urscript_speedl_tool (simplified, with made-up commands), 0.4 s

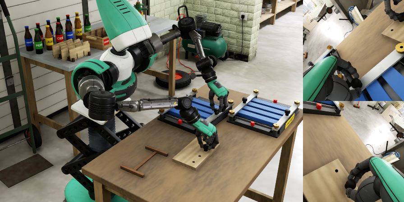R 224 900 1362, 0 100 0, 98 0 -19, 16, tips 15 30 124, 24 62 125, 6 62 125, -10 43 56, -22 41 51. L 304 870 1622, -1 100 -1, -69 0 72, 20, tips 15 -29 124, 24 -64 126, 5 -63 125, -10 -43 56, -22 -42 51. Base. Camera 940, 0 45 89, 100 0 0

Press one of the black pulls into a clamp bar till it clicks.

right: speedl(in_tool([0.000, 0.000, 0.000, 0.00, 0.00, 0.00]), a=5)
right: rq_move(252)
right: set_thumb([0.000, 0.000, 0.000])
right: set_index([0.000, 0.000, 0.000])
right: set_middle([0.000, 0.000, 0.000])
right: set_ring([0.000, 0.000, 0.000])
right: set_little([0.000, 0.000, 0.000])
left: speedl(in_tool([0.000, 0.000, 0.000, 0.00, 0.00, 0.00]), a=5)
left: rq_move(173)
left: set_thumb([0.000, 0.017, 0.001])
left: set_index([0.001, -0.016, 0.000])
left: set_middle([0.002, -0.016, 0.001])
left: set_ring([0.000, 0.002, 0.005])
left: set_little([-0.001, 0.001, 0.005])
set_base([0.000, 0.000, 0.000])
